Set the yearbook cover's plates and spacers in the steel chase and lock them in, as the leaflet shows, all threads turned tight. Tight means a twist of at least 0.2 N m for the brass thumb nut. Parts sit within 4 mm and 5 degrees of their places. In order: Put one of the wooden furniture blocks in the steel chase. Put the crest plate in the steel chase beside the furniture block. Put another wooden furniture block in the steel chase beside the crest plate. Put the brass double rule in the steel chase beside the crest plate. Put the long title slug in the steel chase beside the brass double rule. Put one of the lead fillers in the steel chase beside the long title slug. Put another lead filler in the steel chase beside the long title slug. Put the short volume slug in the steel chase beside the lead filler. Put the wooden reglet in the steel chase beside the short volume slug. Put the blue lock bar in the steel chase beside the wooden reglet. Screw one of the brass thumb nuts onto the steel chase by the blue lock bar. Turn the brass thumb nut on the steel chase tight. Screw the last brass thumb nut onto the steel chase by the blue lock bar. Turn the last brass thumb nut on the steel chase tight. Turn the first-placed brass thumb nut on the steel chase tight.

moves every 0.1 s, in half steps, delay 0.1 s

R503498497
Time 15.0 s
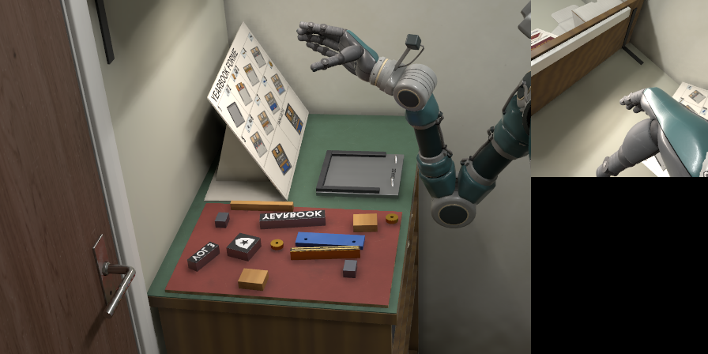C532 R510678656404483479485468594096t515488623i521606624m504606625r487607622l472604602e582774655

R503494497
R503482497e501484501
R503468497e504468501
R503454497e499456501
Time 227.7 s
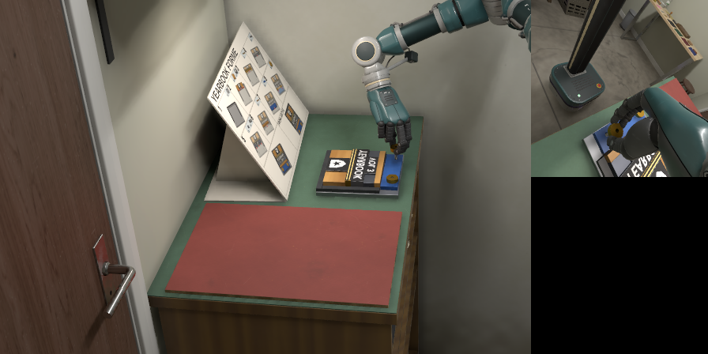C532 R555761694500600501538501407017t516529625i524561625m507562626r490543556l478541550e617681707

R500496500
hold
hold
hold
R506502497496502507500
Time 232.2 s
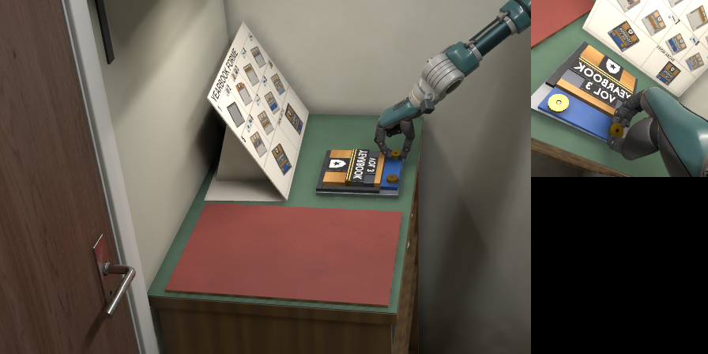C532 R555765693501600500408501539017t516530625i523561625m506562626r490543556l478541550e647676706

R501500499500604500500t502515496i499493498m499490496
R503500500501612499500t501517495i499492497
R503500500500614497500t501518494m500489495
R503500500500614497500t501520494i498491497
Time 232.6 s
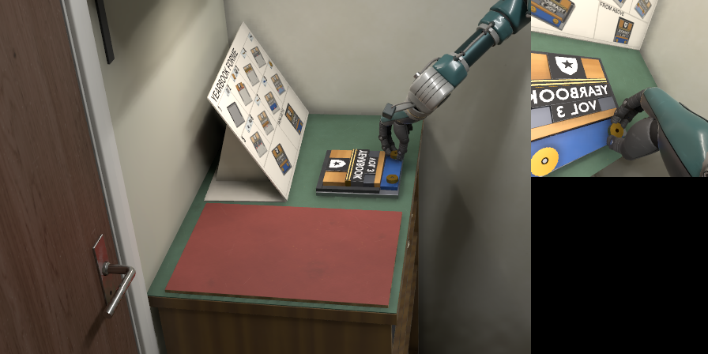C532 R554765693500600499464501593016t516529625i524561625m506562626r490543556l478541550e630681708

R504498498500614497500
R504498498500614497500m499489496
R506500497500604497500e426506488
R506500497501584499500
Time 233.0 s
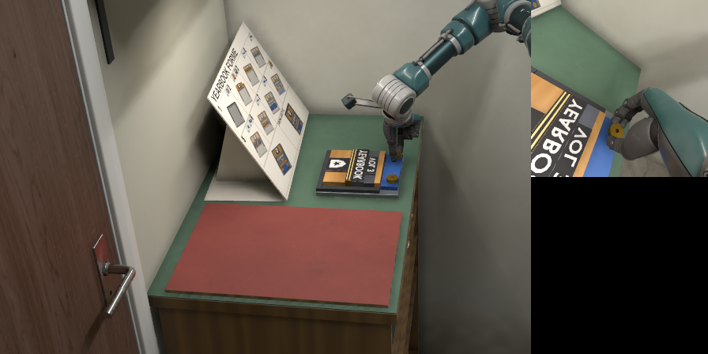C532 R554765694500600499543501590017t516529625i523560625m507561626r490543556l478541550e612684706

R504498496500556500500
R504498496500526500500t501518495i499493498m499491496
Rt500519494i499492497m499490496
Rt500520494
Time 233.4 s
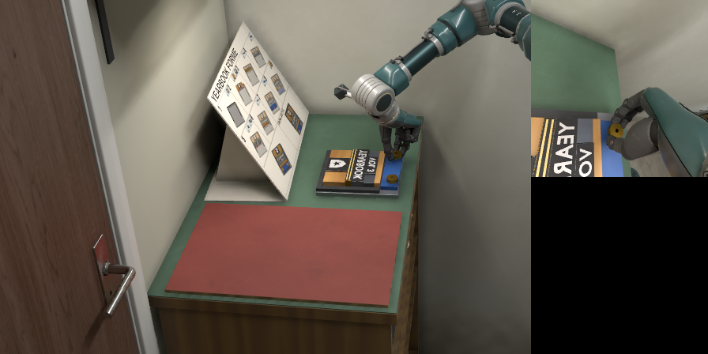C532 R555765694500600500565500576017t517529625i523561625m506561626r490543556l478541550e608685705

hold
R504498496499492499500t500511497i499495499m500494498
R503496494499480499500t500501500i500499500m500499500
R503494494499454501500t500499500i500501500m500501500
R503492494499420501500t499499500i500501500m500502500
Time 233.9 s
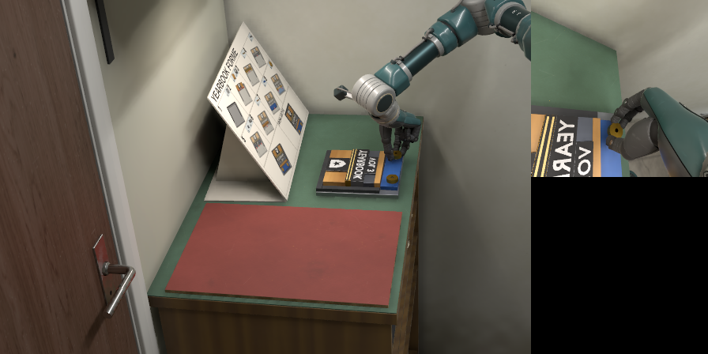C532 R555765694501600500557500582019t518528625i524562626m506562626r490543556l478541550e610684706

R501492496500396503500t499498499i499501499m500502499
R500494497500386503500t499497499i499501499m500503499
R498498496500384503500t499496499i500504499m500506499r500499502l500500502
R501498496501384501500t499498500i500505500m500505500r500500504l500499503
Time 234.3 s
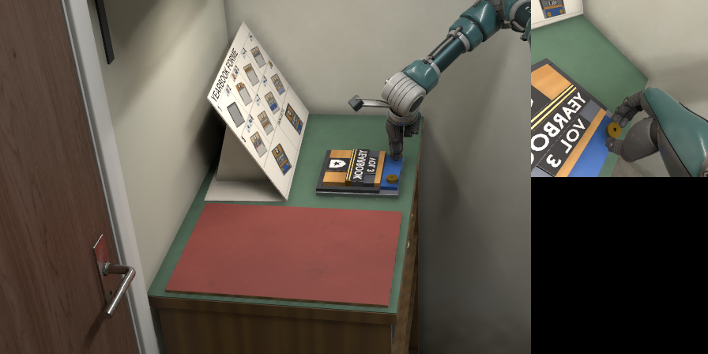C532 R555764693501600499487501599025t517525624i523565625m506565625r490543556l478541551e627681708

R501498496501386501500i500503500m500503500r500499504l501498506
R503496497500386503500r500497504l500499503e606478490
R503496497500392503500t499501500r500497504l501498503
R503496497500406503500r500499505l501499503
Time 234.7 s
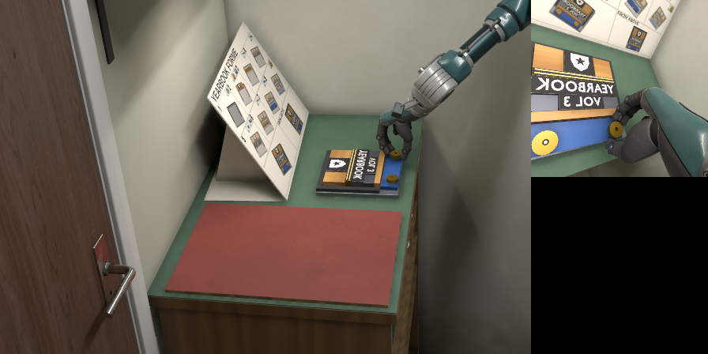C532 R555765693502600499418502558030t516524625i523569625m506569625r490540562l478540556e646677706

R501496499500420503500e521466492
R499496499500430503500m500499500e497458497
R499496499500446503500l500500501
R499496499500460503500e483466501
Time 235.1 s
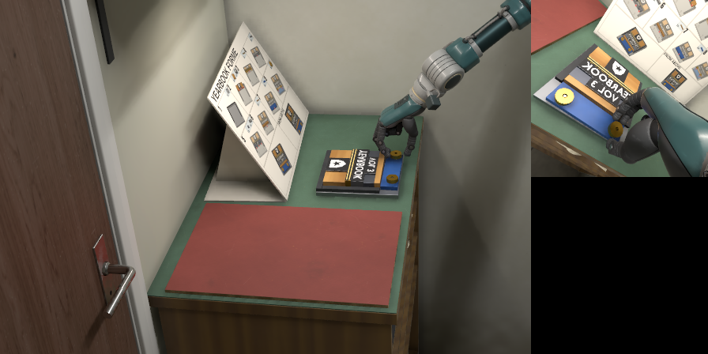C532 R556765692502600500400502506029t515525624i523569625m506569625r490540566l479539559e647670705

R499496499500464503500
R500498497501464501500e475476501
R500500497501466501500
R503502497500466500500
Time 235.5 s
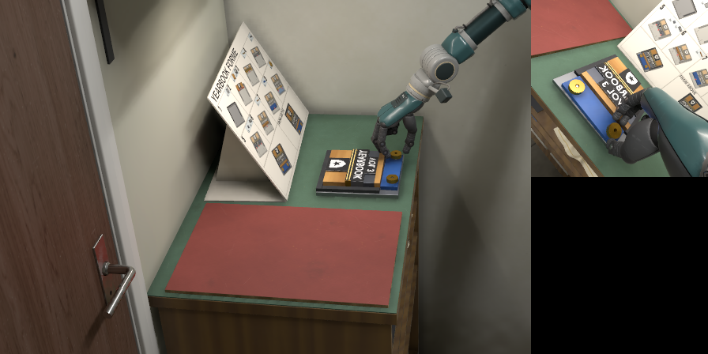C532 R556764693501600500402501479029t515525624i523569625m506569625r490540566l479539559e643665706

R501498496500458500500
R500498494500448500500
R500498494499442501500
R500498494499436501500
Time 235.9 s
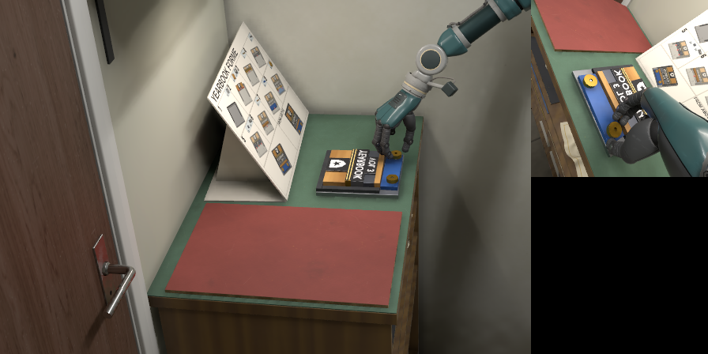C532 R556765693501600501414501449029t515525624i523569625m506569625r490540566l479539559e643671706

R501498496500418500500
R501500499500400500500
R501498499500390500500
R500500497500388500500
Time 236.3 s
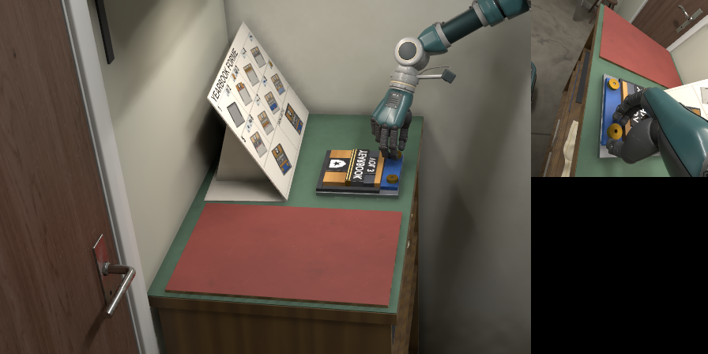C532 R556765693500600500462500407029t515525624i523569625m506569625r490540566l479539559e632679708

R501502499501388499500
R501504499503390500500
R503504500503408500500
R503504500501432499500
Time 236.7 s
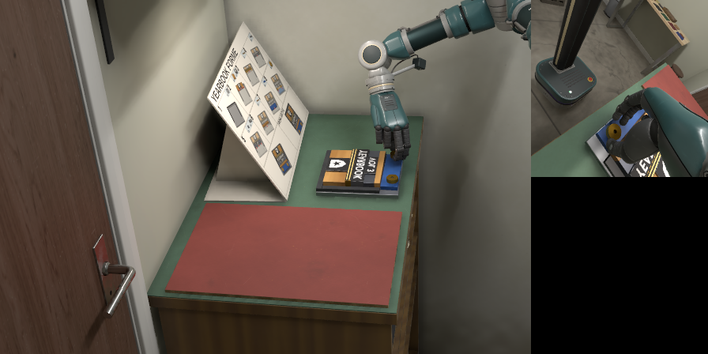C532 R555765693499600500541500409029t515525624i523569625m506569625r490540566l479539559e617687707

R503502500501462499500
R501502499
hold
hold
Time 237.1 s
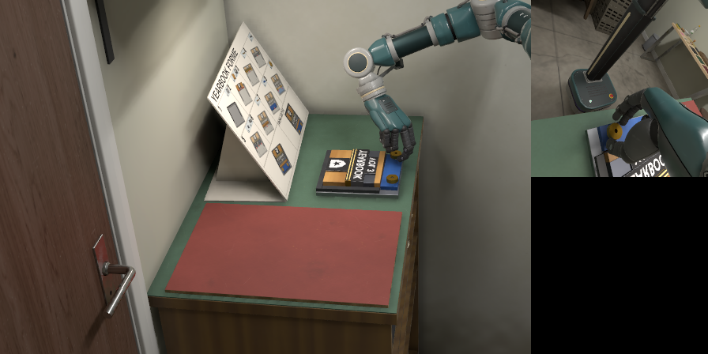C532 R555765693499600500561500421029t515525624i523569625m506569625r490540566l479539559e613689706

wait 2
Rt500505500i500496500m500495500
R503500497500502500500
Rt500505500i500496500m500495500
R503500497500506500500t500500499i500496500m500495500
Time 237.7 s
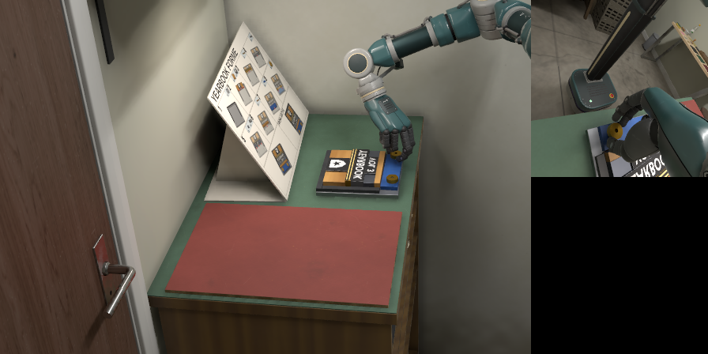C532 R555766693500600500560500420022t515527625i523566625m506564625r490540566l479539559e613689706

R503498497500522500500m500495500
R503498497500540500500i500496501m500500499
R503500497500568500500t500500501i500496500m500501499
R503500497500592500500t500504500i500499499m500497499
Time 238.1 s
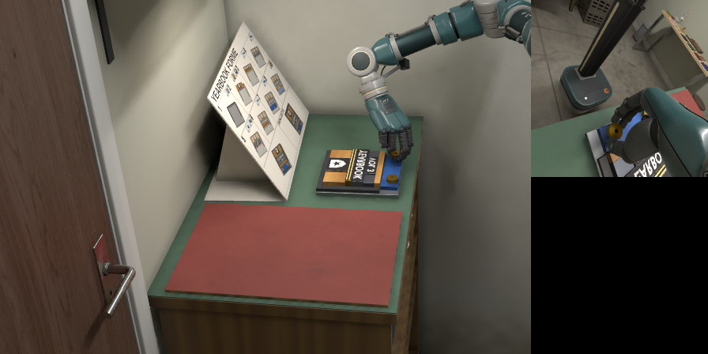C532 R555766693500600500542500409021t515526624i524562626m506562625r490540566l479539559e618687707

R503498500500602500500t501511497i499497498m500493498r500500498l500501498
R501498499500604500500t503518495i499495498m500491497r500500497l501500497
R501498499500606500500i499494498m499490496r500500497l501501497
R503498497500604500500t502516496i499494498m499488496r500500497l501501497
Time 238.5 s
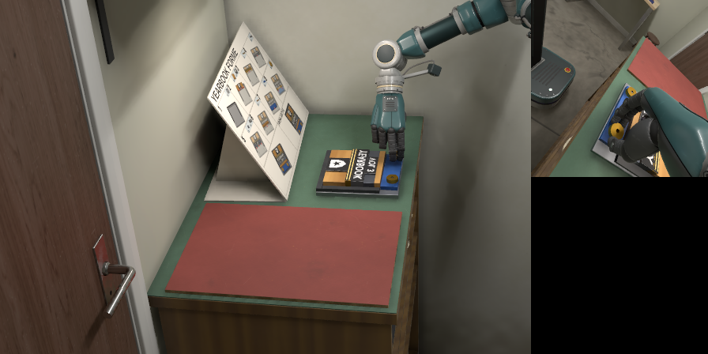C532 R556766693501600500469501405017t515529624i523560625m507562625r490540563l479539557e633678708

R503498497501598501500r500500497e558462494
R504498498501592501500r500500497l500500498
R504498498501578501500r500500497l500500498
R504498498500560500500
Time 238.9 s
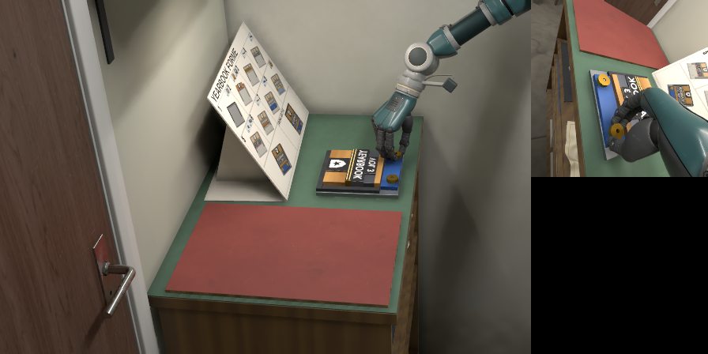C532 R555766693501600500415501448017t515529624i523561625m506562626r490540560l479540554e642669706

R503498497500546500500r500501498l500501498
R503498497500526500500
hold
Rm499488494r499501499l500501499
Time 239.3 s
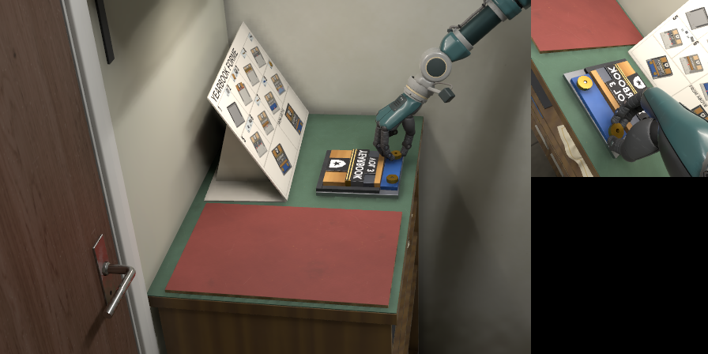C532 R555766693501600499404501473017t515529624i523561625m506562626r491541558l479541552e642665706

hold
R504498496501496499500t501511497i499496499m500491496r500501499
R504496498501486499500t500503499i500499499m500498499r501500500
R504492498500470500500t500499500i500501500m500501500l500499501
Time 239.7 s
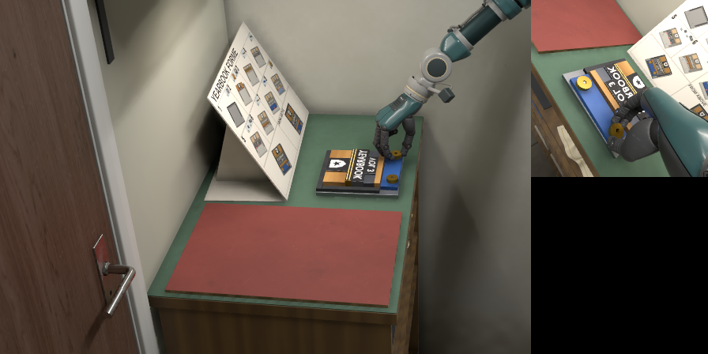C532 R555766693501600500404501471017t516529624i523561625m506562626r490542557l478542551e642666706

R504492496501450501500t499498500m500501500r500499501
R503492494501436501500t499498500i500501500m500501500
R501494496500428500500t499497500m500501500
R500496497500414500500t500496500i500503499m500505499r500500502l501500501
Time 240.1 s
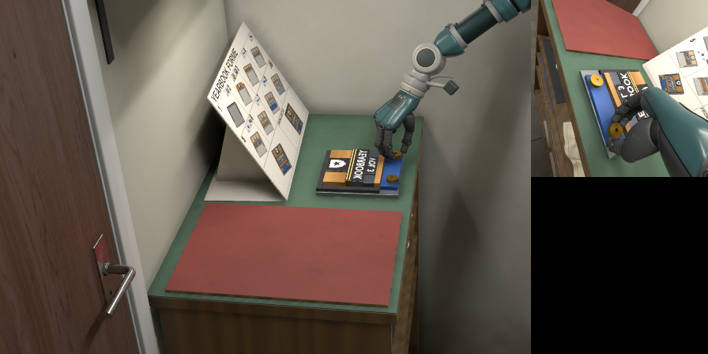C532 R556765693500600501422501437022t515527624i524564625m506565627r491541558l478541552e641672707

R500498497500398500500t500498500i500504500m500505499l501499504
R500498497500392500500r499501504l500499503
R501498499500392500500m500500499r499500504
R501502499500392500500r500500504l501499503
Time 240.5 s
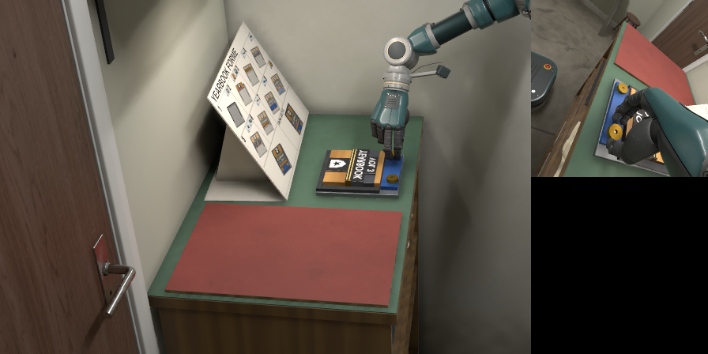C532 R556765693500600500485500401029t515525624i524568625m506570626r490541561l478540555e627681708

R501504499501394499500i500501500m500499500r500500502
R501506499503410500500r500500502
R501504499503434500500l500500502
R503504500501464499500r500500501
